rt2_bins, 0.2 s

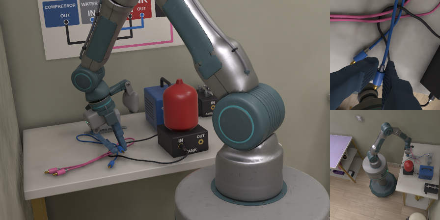R 333 348 57, 17 -26 -95, 48 -82 31, 13. Base. Camera -913 107 606, 94 8 -33, 6 -100 -5

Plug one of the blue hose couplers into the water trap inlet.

0 136 133 133 136 134 92 255 128 128 128
